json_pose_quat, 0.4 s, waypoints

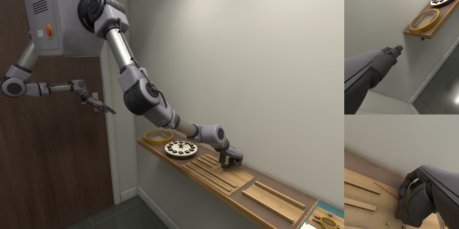R 340 -608 0, 7 0 -100, 88 -48 6, 0, tips 15 37 108, 22 56 109, 5 43 68, -11 40 59, -27 38 54. L 241 239 108, 0 0 -100, -82 57 -1, 29, tips 56 -104 75, 30 -143 96, 5 -153 102, -20 -145 97, -44 -123 85. Base. Camera -420 -855 466, 77 57 -28, 60 -80 0
{"right": {"position": [0.340, -0.608, 0.000], "rotation": [0.018, 0.859, 0.511, 0.031], "gripper": 0.000, "thumb": [0.015, 0.037, 0.108], "index": [0.022, 0.056, 0.109], "middle": [0.005, 0.043, 0.068], "ring": [-0.011, 0.040, 0.059], "little": [-0.027, 0.038, 0.054]}, "left": {"position": [0.241, 0.239, 0.108], "rotation": [0.002, -0.465, 0.885, -0.002], "gripper": 0.029, "thumb": [0.056, -0.104, 0.075], "index": [0.030, -0.143, 0.096], "middle": [0.005, -0.153, 0.102], "ring": [-0.020, -0.145, 0.097], "little": [-0.044, -0.123, 0.085]}, "base": [0.000, 0.000, 0.000]}

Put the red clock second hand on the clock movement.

{"right": {"position": [0.335, -0.594, 0.038], "rotation": [0.018, 0.872, 0.488, 0.027], "thumb": [0.016, 0.041, 0.107], "index": [0.022, 0.052, 0.107], "middle": [0.005, 0.045, 0.064], "ring": [-0.011, 0.041, 0.058], "little": [-0.027, 0.039, 0.053]}, "left": {"thumb": [0.055, -0.104, 0.075], "index": [0.030, -0.143, 0.097], "middle": [0.005, -0.153, 0.103]}}
